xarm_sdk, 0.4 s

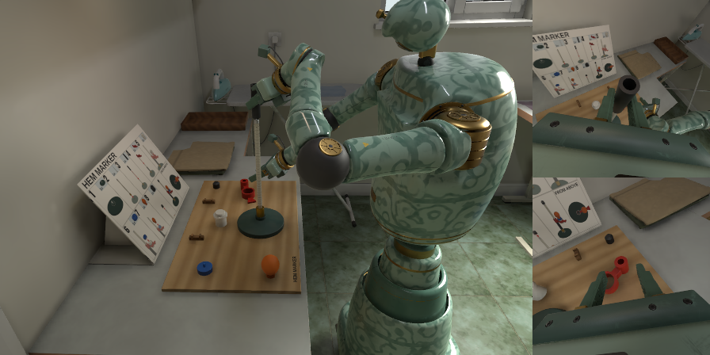R 522 -200 83, 76 -29 -58, -34 -94 2, 52. L 498 -2 411, 61 -53 -59, -65 -76 0, 23. Base. Camera 411 940 713, 6 -87 -49, -100 -5 -3
right.set_servo_cartesian([521.9, -199.5, 83.3, 178.3, -54.2, -18.5])
right.set_gripper_position(402)
left.set_servo_cartesian([497.5, -2.4, 410.6, 179.6, -54.1, -40.6])
left.set_gripper_position(176)
base.move(0.0, 0.0, 0.0)

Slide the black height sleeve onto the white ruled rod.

right.set_servo_cartesian([521.9, -199.6, 83.2, 178.3, -54.2, -18.5])
left.set_servo_cartesian([497.7, -2.3, 401.6, 179.6, -54.0, -40.6])
left.set_gripper_position(0)
